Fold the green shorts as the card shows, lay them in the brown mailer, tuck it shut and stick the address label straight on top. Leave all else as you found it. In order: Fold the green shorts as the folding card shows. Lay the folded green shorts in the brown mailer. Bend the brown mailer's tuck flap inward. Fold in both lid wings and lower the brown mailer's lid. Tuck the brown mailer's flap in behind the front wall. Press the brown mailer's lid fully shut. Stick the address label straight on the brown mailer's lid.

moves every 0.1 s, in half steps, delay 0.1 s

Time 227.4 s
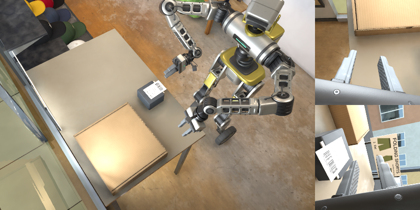C561 R527807464423518439486402489031e528751535 L546801379453587482465500593039e641736385

hold
hold
R502504501
R503508503e499522508
R503514503499500502500e496530511
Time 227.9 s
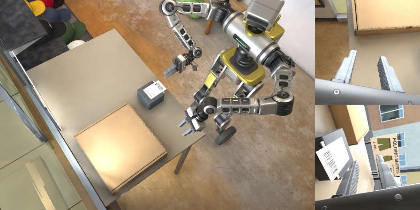C561 R528807464423518439486402489031e528752535 L546801379453587482465500594039e641736385

R502520505497500501497e498532506
R504524506497500503500e498540506
R506528506e500548511
R506530506497500503500e502552513
R504530506497500503500e503550516
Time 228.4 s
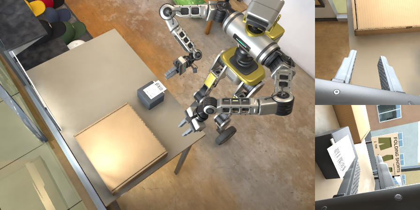C561 R529813465422515439488401491028e527762537 L546801379453587482465500594039e641736385

R502530505497500503500e505548517
R501528503497500503500e507546517
R501528503496500505500e507544515
R499528502496500505497e510544514
R499528502497500503500e509540516
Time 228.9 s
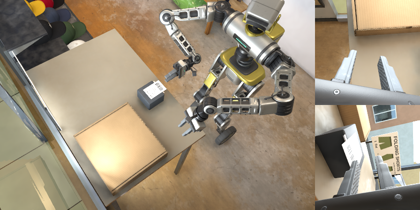C561 R529821467422510439492400494028e529775542 L546801379453587482465500594039e641736385

R497528501497500503500e512538515
R496528501498500506500e511534510
R497526501498500506500e509528505
R498522499497500503500
R496516499497500501500
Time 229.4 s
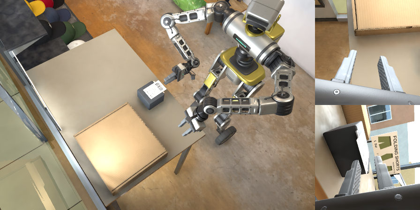C561 R529828467421505439496400497025e532785545 L546801379453587482465500594039e641736385

R495508496
R493504495499500502500
R488502492
R487502489
R483502488
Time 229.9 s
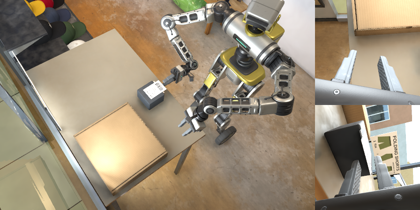C561 R526830465421503439498400498025e532786544 L546801379453587482465500594039e641736385

R484502486
R484500486
R485500488
R490500492
R493500495501500498500
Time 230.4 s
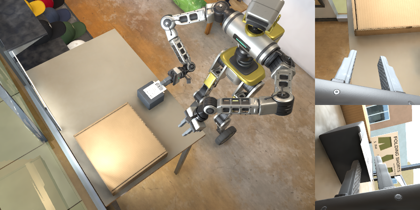C561 R522831462421503439498400498025e532785542 L546801379453587482465500594039e641736385

hold
hold
R500500500
hold
R500500500500500500493
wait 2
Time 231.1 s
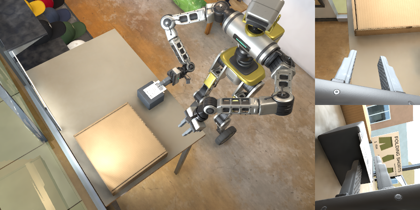C561 R522831461421504439497400498018e532785542 L546801379453587482465500594039e641736385

R500500500500500500495
hold
hold
R500500500500500500495
hold
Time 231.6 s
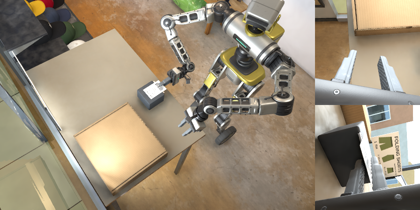C561 R522831461421504439497400498007e532785542 L546801379453587482465500594039e641736385

R500500500500500500497
hold
hold
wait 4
R500500500503500499500
R500498500504500495500
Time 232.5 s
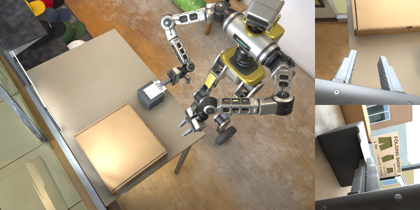C561 R522830461421503439497400498000e532785542 L546801379453587482465500594039e641736385

R500494500505500493500
R500492500505500493500
R500490500505500491500
R500490500507500492500
R498490499507500492500
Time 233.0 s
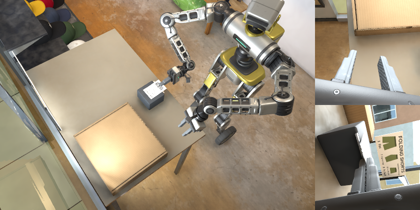C561 R522829461421511439491401494000e531782544 L546801379453587482465500594039e641736385

R500492500505500491500
R500492500505500491500
R498490499507500492500
R498490499507500492500
R499490497505500491500
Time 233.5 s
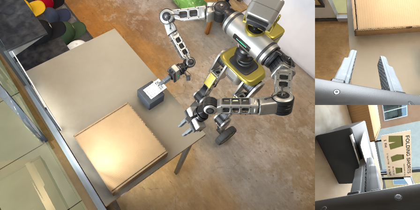C561 R521827461423521440484402487000e530778546 L546801379453587482465500594039e641736385

R499492497505500491500
R498492499506500494500
R500492500506500496500
R500496500504500495500
R498498499
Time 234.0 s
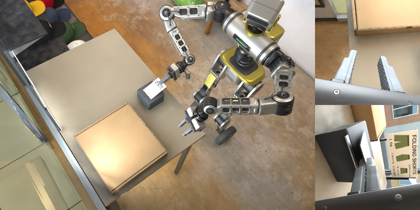C561 R521824461424529441477404482000e529774547 L546801379453587482465500594039e641736385

R498498499501500498500
hold
hold
hold
R500498500
R500494500
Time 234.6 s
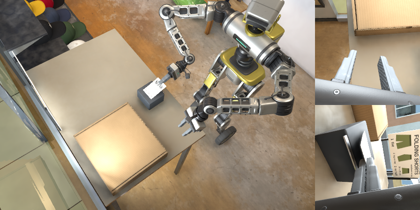C561 R521824461425531442475405481000e529773548 L546801379453587482465500594039e641736385

R500488500499500502500
R500486500
R501482498
R499478497499500502500
R498476499
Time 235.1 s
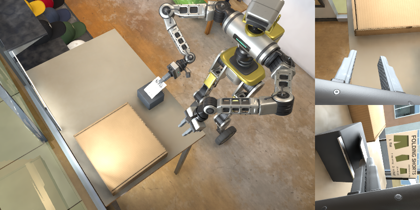C561 R521820461425530442476405481000e529772548 L546801379453587482465500594039e641736385

R500478500497500501500
R499480497497500503500
R499482496497500503500
R502482488497500503500
R507482479497500503500
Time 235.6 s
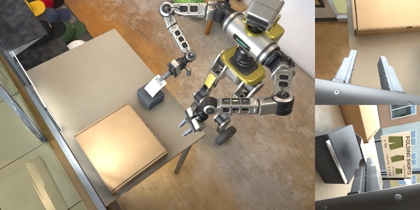C561 R521814460424527441478404484000e529770549 L546801379453587482465500594039e641736385

R511484470496500505500
R513484462496500505500
R515486457496500505500
R518488455496500505500e500498445
R518490455496500505500e505504444
